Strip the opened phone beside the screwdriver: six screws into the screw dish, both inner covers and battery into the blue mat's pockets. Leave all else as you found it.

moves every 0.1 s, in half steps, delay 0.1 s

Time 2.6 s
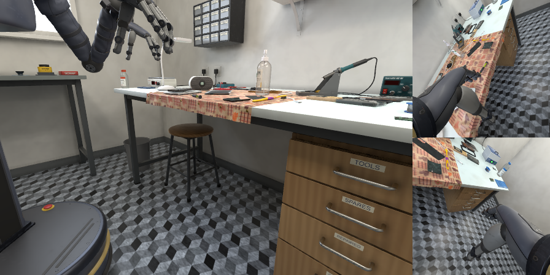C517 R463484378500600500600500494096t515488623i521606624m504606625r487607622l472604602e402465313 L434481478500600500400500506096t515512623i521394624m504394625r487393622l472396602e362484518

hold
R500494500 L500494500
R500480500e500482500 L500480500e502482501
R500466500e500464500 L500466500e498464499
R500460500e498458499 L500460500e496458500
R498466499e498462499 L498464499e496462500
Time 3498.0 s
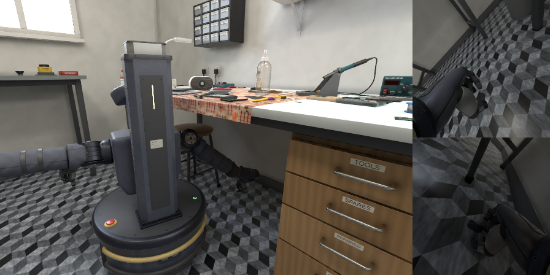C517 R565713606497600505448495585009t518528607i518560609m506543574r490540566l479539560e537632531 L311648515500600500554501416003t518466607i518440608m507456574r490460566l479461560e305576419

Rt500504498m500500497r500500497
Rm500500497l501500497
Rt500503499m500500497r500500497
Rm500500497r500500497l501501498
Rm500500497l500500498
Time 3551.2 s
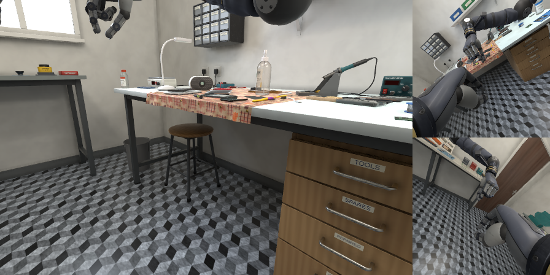C517 R443475375472594480414466461001t515535624i516558625m506544574r490540566l479539560e529467348 L406475349525595518434531432001t515465625i516442626m506456574r490460566l478461559e379439248

R502500501 B506500500
B512500499
B519500499
L498502503 B525500500
B531500500
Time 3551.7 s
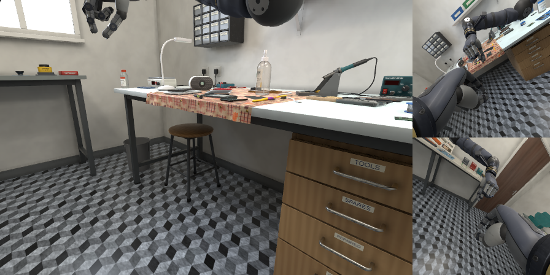C517 R440475379472594480415466461001t515535624i516558625m506544574r490540566l479539560e526467352 L403475352525595518434531432001t515465625i516442626m506456574r490460566l478461559e376439251

B537500500
B543500500
B547500501
B552500501
B556500501
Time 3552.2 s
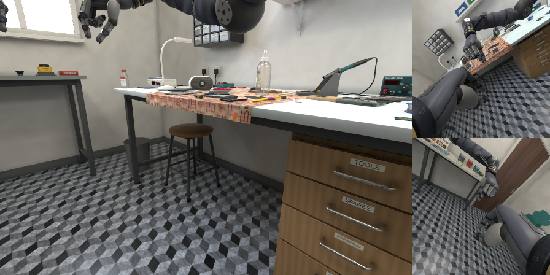C517 R427475396472594480415466461001t515535624i516558625m506544574r490540566l479539560e513467369 L390475370525595518434531432001t515465625i516442626m506456574r490460566l478461559e363439268

B560500501
B563500500
B566500500
B568500501
B569500501
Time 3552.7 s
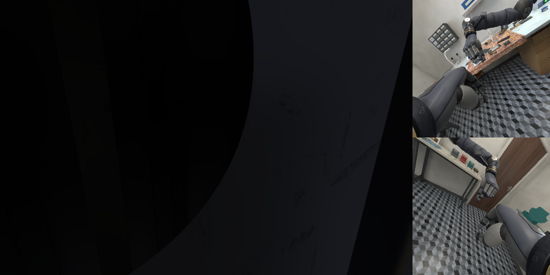C517 R407475424472594480415466460001t515535624i516558625m506544574r490540566l479539560e493467397 L370475397525595518434531431001t515465625i516442626m506456574r490460566l478461559e344439296

B570500501
B571500501
B571500501
B570500500
B569500500
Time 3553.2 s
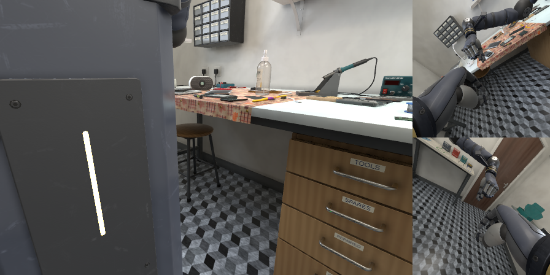C517 R384475455472594480415466460001t515535624i516558625m506544574r490540566l479539560e470467429 L347475429525595518434531431001t515465625i516442626m506456574r490460566l478461559e321439327

B567500501
B564500501
B561500501
B557500500
B553500500
